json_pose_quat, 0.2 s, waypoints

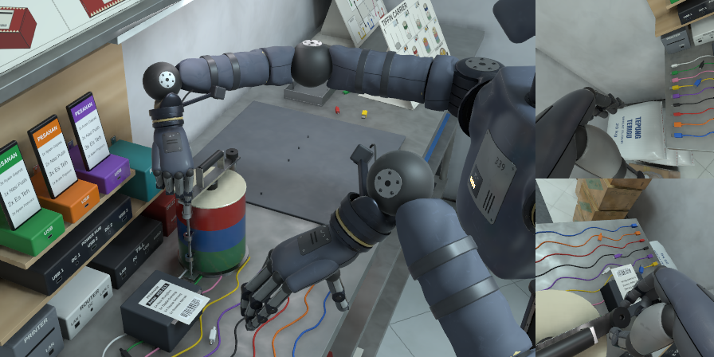R 633 -196 225, -4 -14 -99, -12 98 -13, 15, tips 15 25 124, 15 67 126, 7 44 74, -10 40 66, -21 39 59. L 476 271 374, 0 0 -100, -100 0 0, 96, tips 15 12 123, 21 -106 124, 4 -106 125, -13 -107 122, -28 -104 102. Base. Camera 575 861 973, -8 -82 -56, -100 8 2
{"right": {"position": [0.633, -0.196, 0.225], "rotation": [0.022, 0.059, -0.996, 0.066], "gripper": 0.015, "thumb": [0.015, 0.025, 0.124], "index": [0.015, 0.067, 0.126], "middle": [0.007, 0.044, 0.074], "ring": [-0.010, 0.040, 0.066], "little": [-0.021, 0.039, 0.059]}, "left": {"position": [0.476, 0.271, 0.374], "rotation": [0.001, 0.707, -0.707, -0.001], "gripper": 0.096, "thumb": [0.015, 0.012, 0.123], "index": [0.021, -0.106, 0.124], "middle": [0.004, -0.106, 0.125], "ring": [-0.013, -0.107, 0.122], "little": [-0.028, -0.104, 0.102]}, "base": [0.000, 0.000, 0.000]}

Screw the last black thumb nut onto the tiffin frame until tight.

{"right": {"position": [0.632, -0.197, 0.226], "rotation": [0.022, 0.083, -0.994, 0.068], "gripper": 0.000, "thumb": [0.016, 0.030, 0.123], "index": [0.016, 0.060, 0.124], "ring": [-0.010, 0.040, 0.065]}, "left": {"position": [0.475, 0.270, 0.375]}}
